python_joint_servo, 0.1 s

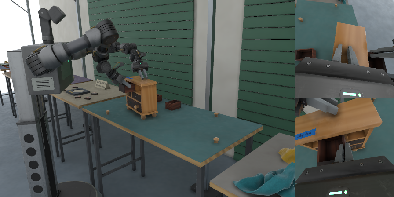R joints 114 -3 -117 123 -63 -43 12, 510 32 219, 69 32 -65, 41 -91 -1, 5. L joints 96 39 -96 97 -36 13 -96, 619 91 257, 25 -73 -63, -95 -32 -1, 18. Torso joints 785. Base. Camera 528 -1537 574, 6 96 -27, 100 -8 -3
right.servo_j([1.993, -0.057, -2.035, 2.153, -1.092, -0.750, 0.206])
right.gripper.move(0.005)
left.servo_j([1.667, 0.675, -1.676, 1.688, -0.630, 0.221, -1.667])
left.gripper.move(0.018)
torso.move(0.785)
base.move(0.000, 0.000, 0.000)

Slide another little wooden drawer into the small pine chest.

right.servo_j([1.971, -0.039, -2.028, 2.091, -1.053, -0.733, 0.117])
right.gripper.move(0.000)
left.servo_j([1.662, 0.667, -1.685, 1.676, -0.636, 0.222, -1.674])
